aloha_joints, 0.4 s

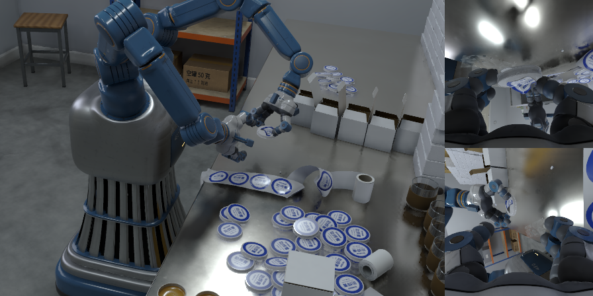R joints 56 31 23 114 47 51 40, 436 -245 117, 38 82 -44, -19 -39 -90, 70, tips 0 -47 115, 15 45 117, -15 45 117. L joints -24 60 -12 75 32 64 144, 489 -106 88, -30 -53 -79, 81 -58 8, 53, tips 0 35 108, 16 -35 110, -15 -48 114. Torso joints 69. Camera 639 -1519 803, -17 85 -49, 97 23 6
[-0.421, 1.042, -0.216, 1.317, 0.553, 1.111, 2.506, 0.47, 0.000, 0.035, 0.108, 0.016, -0.035, 0.110, -0.015, -0.048, 0.114, 0.974, 0.547, 0.400, 1.991, 0.817, 0.894, 0.694, 0.61, 0.000, -0.047, 0.115, 0.015, 0.045, 0.117, -0.015, 0.045, 0.117, 0.069]

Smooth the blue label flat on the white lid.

[-0.398, 1.188, -0.222, 1.091, 0.414, 1.359, 2.398, 0.34, 0.000, 0.028, 0.105, 0.016, -0.027, 0.107, -0.015, -0.048, 0.114, 0.972, 0.549, 0.398, 1.988, 0.815, 0.896, 0.696, 0.61, 0.000, -0.047, 0.115, 0.015, 0.046, 0.117, -0.015, 0.046, 0.117, 0.069]
